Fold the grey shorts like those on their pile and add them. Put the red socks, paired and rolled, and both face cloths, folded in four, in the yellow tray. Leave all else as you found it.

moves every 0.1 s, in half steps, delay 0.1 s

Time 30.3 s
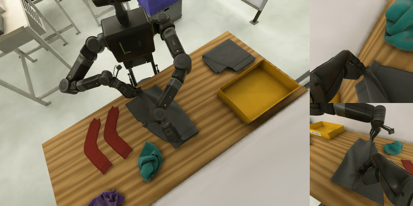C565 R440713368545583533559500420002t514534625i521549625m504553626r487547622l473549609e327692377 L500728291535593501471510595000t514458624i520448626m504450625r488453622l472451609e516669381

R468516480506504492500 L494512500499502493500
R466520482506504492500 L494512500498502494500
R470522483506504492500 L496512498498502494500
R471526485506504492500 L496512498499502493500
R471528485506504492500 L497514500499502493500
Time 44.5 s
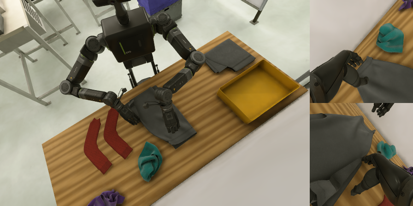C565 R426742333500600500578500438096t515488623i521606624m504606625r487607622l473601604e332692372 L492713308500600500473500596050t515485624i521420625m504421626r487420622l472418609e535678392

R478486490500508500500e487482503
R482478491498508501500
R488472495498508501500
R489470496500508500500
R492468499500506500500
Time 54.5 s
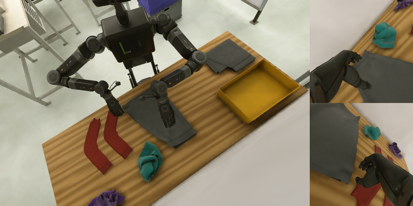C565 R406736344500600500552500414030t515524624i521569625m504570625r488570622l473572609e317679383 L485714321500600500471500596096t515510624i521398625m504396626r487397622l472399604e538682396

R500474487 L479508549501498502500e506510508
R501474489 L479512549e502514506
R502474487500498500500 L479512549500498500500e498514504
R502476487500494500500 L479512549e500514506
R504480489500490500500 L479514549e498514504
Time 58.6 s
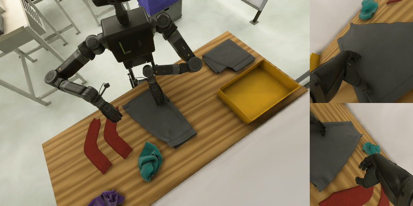C565 R410715329500600500578500437030t515524624i521569625m504570625r488570622l473572609e321674377 L470743369500600500461500592096t515512623i521394624m504393625r487393621l472398603e537703406

L509498508
hold
L503500503
hold
R501498502 Lt499500500
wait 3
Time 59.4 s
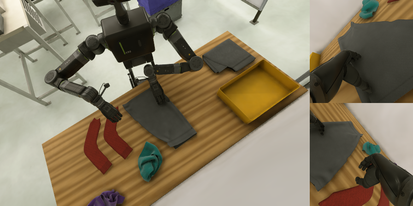C565 R410715329500600500578500437030t515524624i521569625m504570625r488570622l473572609e321674377 L470743370500600500461500592096t515512623i521394624m504393625r487393621l472398603e538703407

L501500502
L501502502
L501504502
L501504502
Lm500501501
hold
L505502503
L507502505t499499500
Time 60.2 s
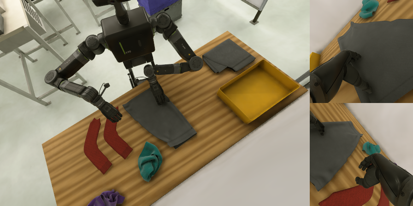C565 R410715329500600500578500437030t515524624i521569625m504570625r488570622l473572609e321674377 L470744370500600500461500592096t515513623i521394624m504393625r487393621l472398603e539703408

L508502506e507494502
L509502508m499501500
L511502507t500499500
L511502507
L509502508m498502501
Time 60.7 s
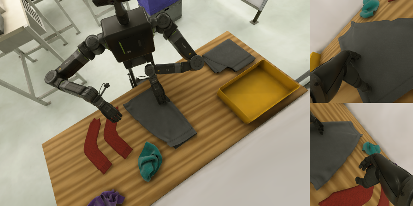C565 R410715329500600500578500437030t515524624i521569625m504570625r488570622l473572609e321674377 L472744371500600500461500592096t515512623i521394624m505393625r487393621l472398603e541702409

L509502508
L509500508
L509502508
L509502508t500499500m498502500
L509502508
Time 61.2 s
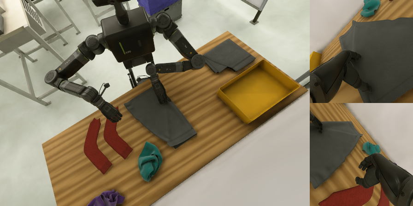C565 R410715329500600500578500437030t515524624i521569625m504570625r488570622l473572609e321674377 L474744372500600499461501592096t515511623i521394624m504393625r487393621l472397603e542702410

hold
Lt501498500
Lt501497501m499502501
Lm499503501
hold
Lt500499500
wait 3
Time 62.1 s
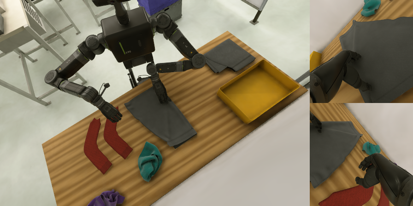C565 R410715329500600500578500437030t515524624i521569625m504570625r488570622l473572609e321674377 L475744373500600499462501592096t516509623i521394624m504394625r487393621l472397603e543702411

hold
hold
hold
hold
Lm499503500
hold
hold
hold
Lt499499500m499503501
hold
hold
Lt500499500
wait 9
Lt501500500
hold
hold
R517502496498488501500t500499500i500501500m500501500r500501500l500501500 L508462501502506499500t500496502i500504501r500502500l500501501
R532504488498478501500t500493500i500507500m500507500r500506500l500507500e523504475 L513428497502514499500t500487502i500510501m500507500r500508500l500506503e525458489
R539504488500474500500t500488500i500512500m500512500r500511500l500512500 L518428490501522502500t499484502i500515501m501511500r500513500l500509505e534446500
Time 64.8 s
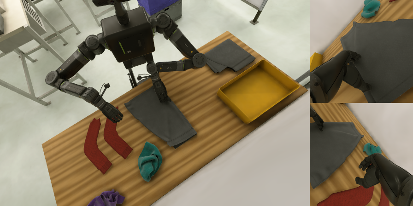C565 R414716327500600500584500446038t515521624i521573626m504574625r488574622l473576610e323675374 L476735372500600500469500595085t516501625i521402625m503399626r487398621l472400605e545698410

R538506489500474500500t500486500i500514500m500514500r500512500l501511500 L522446489501528502500t499488500i500512500m501511500r500513500e543450516
R536508490500474500500r500510500 L522466489500532500500t499498500i500510500m500512500r500513500l500507503
R536506490500472500500l500503500 L524480488498532501500t500499500i500505500m500505500r500506500l500505502
R535506491499472498500l499503500 L524488485498532501500t500499500i500503500m500505500r500505500l500504501
R535508491499474498500 L527490482500532500500t500497500i500502500m500501500
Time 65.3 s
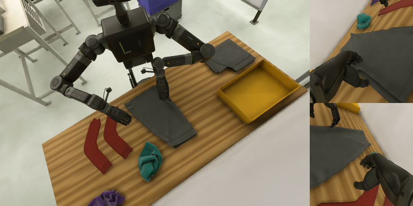C565 R424719324500600500595500469062t515509624i521585626m504585625r487586622l472587610e332678366 L483728368500600500498500600065t515493625i521414625m504412626r487413621l472411609e556687417

R533508490500474500500 L527492482500534500500t501485499i500508500m500505499
R532508491500474500500 L528492484500534500500t500499500i500501500m500502500
R532510494500474500500 L530494483500532500500t500493500i500503500m500504500
R532510494498474501500 L528494481500532503500t500507500i500496500m500500501
R532510494498474501500 L526496481500532503500m500499500
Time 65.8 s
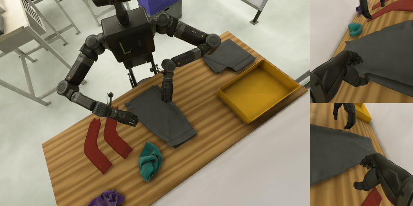C565 R433722321500600500600500493062t515509624i521585626m504585625r487586622l472588609e342681360 L490727363500600501529499596056t515488625i521417626m504415626r487414621l472412609e564681428

R530510495499472498500 L527496482498532501500m500499500
R527510495499474498500 L525498484500532500500
R527510495500474500500 L524500485500534500500e508482512
R529512497500474500500 L523500483500534500500e506482508
R529514497500474500500 L523502483500532500500e504486502
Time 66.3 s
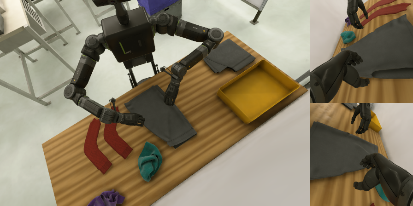C565 R441725319500600500598500519062t515509624i521585626m504585625r487586622l472588609e353684355 L497727358500600501557499582062t515491625i521415625m504415626r487414621l472412609e566676432

R529516497500472500500 L524504482497532500500
R526516496500472500500 L524506482499534498500
R524514498500474500500 L523508483500534500500
R526516499500474500500 L523508483500532500500
R526516499497474500500 L523510483500532500500
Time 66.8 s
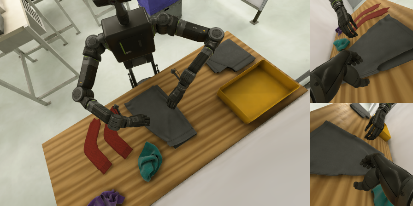C565 R449730318500600500590500543062t515509624i521585626m504585625r487586622l472588609e366686352 L504729352500600500579500561062t515491625i521415625m504415626r487414621l472412609e566675430

R523516499497476500500 L520510483500532500500
R513508500500484500500 L511506491500520500500
hold
hold
R497498503
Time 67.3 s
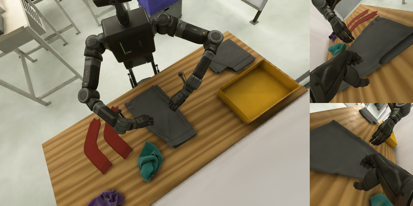C565 R451732318500600500586500552062t515509624i521585626m504585625r487586622l472588609e373686351 L506731350500600501586500551062t515492625i521415625m504415626r487414621l472412609e565677428

hold
hold
R497498500 L497498500
R494500500
hold
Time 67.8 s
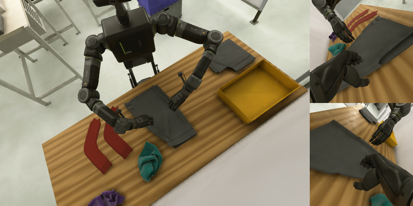C565 R451732318500600500586500552062t515509624i521585626m504585625r487586622l472588609e373686351 L505731350500600501586500552062t515492625i521415625m504415626r487414621l472412609e565677428

R498498501
hold
hold
R498508501e500498500 L500510503498500501500
R496518501500500497500 L501520504
R496522501 L501524504498500501500
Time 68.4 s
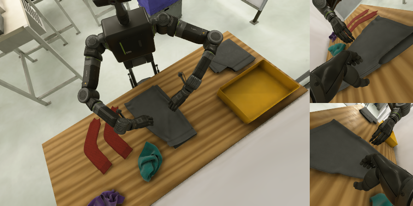C565 R451735318501600500586499552062t515509624i521585626m504585625r487586622l472588609e372687351 L506733351499600500586501552062t515492625i521415625m504415626r487414621l472412609e565678428

R497520500502500499500 L501524502497500503500
R498522501503500497500 L503524503
R498522501 L503524503498500501500
R498522501500500497500 L501524504498500501500
R497520500500500497500 L501524504497500503500
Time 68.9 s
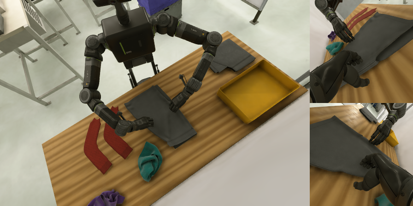C565 R451741318503600502586497552062t515509624i521585626m504585625r487586622l472588609e373690352 L506740351497600499586503552062t515492625i521415625m504415626r487414621l472412609e565681430

R496520501500500497500 L503524503
R497518503500500497500 L501522502500500503500
R498512501 L498512501
L500504503
Li500499500
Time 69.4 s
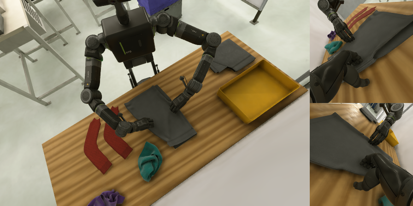C565 R450744317505600502586495551062t515508624i521585626m504585625r487586622l472588609e373692353 L507744351495600497586505552062t515492625i521415625m504415625r487414621l472412609e564684431

hold
Rt500503500i500498500m500497500r500497500l500498500 L498504501t500497500i500502500m500503500r500503500l500503500
R500504503t500506500i500495500m500495500r500495500l500496500 L496504501t500495500i500505500m500505500r500505500l500505500
R501504504 L494504500r500505500l500505500
R504504505i500495500m500495500r500495500l500497500 L493504498i500505500m500505500r500505500l500505500
R504506505t500505500i500495500m500495500r500495500l500496500 L494504500t500495500i500505500m500505500r500505500l500505500
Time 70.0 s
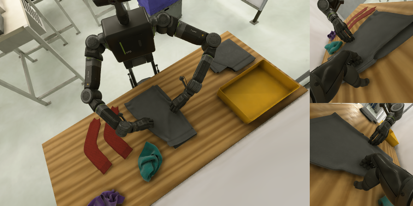C565 R451744318505600502586495551055t515512624i521581626m504581625r488581622l472583610e374692353 L506744351495600497586505551056t515490624i521419625m504419625r487420621l472418609e564684430

R504506505i500495500m500495500r500495500 L494504500i500505500m500505500r500505500l500505500
R502506506i500495500m500495500r500495500l500497500 L493504498t500495500i500505500m500505500r500505500l500505500
R502506506t500505500i500495500m500495500r500494500l500497500 L493504498500500500500t500495500i500505500m500505500r500505500l500505500
R503506503t500505500i500495500m500495500r500494500l500497500 L494504500t500495500i500505500m500505500r500505500l500505500
R504506505t500505500i500495500m500496500r500494500l500497500 L494504500t500495500i500505500m500505500r500505500l500505500e498496494
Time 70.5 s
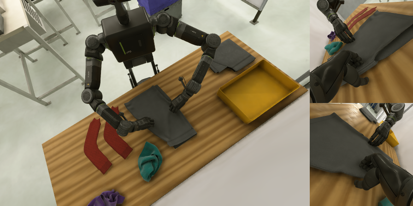C565 R453744319505600502586495552045t515515624i521574626m504574625r488572622l472578610e375693353 L505744350495600497586506551045t515486625i521426626m504425625r488428621l472426609e563684429

R502506506t500505500i500494500m500496500r500494500l500497500 L493506498t500495500i500505500m500505500r500505500l500505500
R501506504t500505500i500495500m500496500r500494500l500496500 L493506498t500494500i500506500m500505500r500504500l500505500
R503506503t500505500i500494500m500496501r500494500l500496500 L494506500t500494500i500505500m500504500r500504500l500505500
R503506503t500505500i500494500m500496501r500494500l500496500 L494506500t500494500i500505500m500504500r500504500l500505500
R503506503t500506500i500494500m500496500r500494500l500495500 L494506500t500494500i500506500m500504501r500504500l500505500
